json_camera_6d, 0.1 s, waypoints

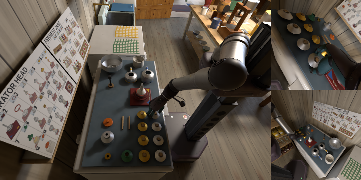R 126 155 880, -5 64 76, -87 35 -36, 55, tips 15 12 124, 24 82 125, 6 82 125, -10 40 64, -21 39 58. Base. Camera 801, 4 -64 -77
{"arm": {"position": [0.126, 0.155, 0.880], "rotation": [0.494, 0.681, -0.540, -0.868, 0.347, -0.355], "gripper": 0.055, "thumb": [0.015, 0.012, 0.124], "index": [0.024, 0.082, 0.125], "middle": [0.006, 0.082, 0.125], "ring": [-0.010, 0.040, 0.064], "little": [-0.021, 0.039, 0.058]}, "base": [0.000, 0.000, 0.000]}

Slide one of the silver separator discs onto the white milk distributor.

{"arm": {"position": [0.127, 0.149, 0.872], "rotation": [0.494, 0.681, -0.540, -0.868, 0.347, -0.355], "gripper": 0.053, "thumb": [0.015, 0.013, 0.124], "index": [0.024, 0.082, 0.125], "middle": [0.006, 0.082, 0.125], "ring": [-0.010, 0.040, 0.065], "little": [-0.021, 0.039, 0.058]}, "base": [0.000, -0.001, 0.000]}
